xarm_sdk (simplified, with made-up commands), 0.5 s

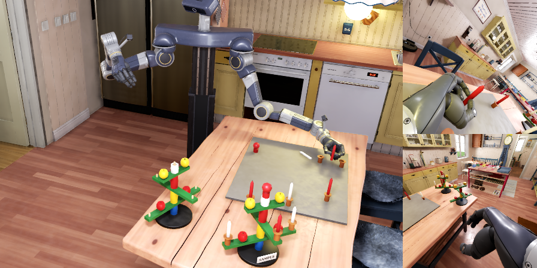R 460 -301 363, 0 58 -82, 100 0 0, 46, tips 15 16 125, 23 77 126, 6 78 126, -10 40 66, -21 39 59. L 544 657 86, 92 -36 -18, -36 -93 1, 1, tips 18 -35 107, 18 -58 108, 6 -44 67, -10 -41 60, -21 -40 54. Base. Camera 2279 104 1063, -89 -4 -46, -6 100 4
right.set_servo_cartesian([459.8, -301.5, 362.7, 179.9, -35.2, 90.0])
right.set_gripper_position(408)
right.move_thumb(15.1, 16.4, 124.7)
right.move_index(23.4, 77.3, 125.6)
right.move_middle(6.2, 77.7, 125.7)
right.move_ring(-9.8, 40.3, 65.9)
right.move_little(-21.2, 38.9, 59.3)
left.set_servo_cartesian([543.8, 657.4, 86.4, 175.6, -79.4, -16.8])
left.set_gripper_position(11)
left.move_thumb(18.4, -34.7, 106.7)
left.move_index(18.4, -57.7, 107.6)
left.move_middle(6.2, -44.2, 67.1)
left.move_ring(-9.8, -41.4, 59.7)
left.move_little(-21.5, -40.4, 53.9)
base.move(0.0, 0.0, 0.0)

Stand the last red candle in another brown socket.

right.set_servo_cartesian([459.9, -301.2, 362.8, 179.9, -35.2, 90.0])
right.set_gripper_position(409)
right.move_thumb(15.2, 16.2, 124.7)
right.move_middle(6.2, 77.3, 125.7)
right.move_ring(-9.9, 40.8, 65.4)
right.move_little(-21.0, 39.6, 58.5)
left.set_servo_cartesian([526.8, 644.8, 84.8, 178.1, -79.5, -19.7])
left.set_gripper_position(5)
left.move_thumb(18.8, -37.5, 105.5)
left.move_index(19.0, -55.3, 106.3)
left.move_middle(6.2, -44.3, 68.1)
left.move_ring(-9.8, -41.4, 60.7)
left.move_little(-21.5, -40.4, 55.0)
base.move(0.2, -0.3, 0.0)
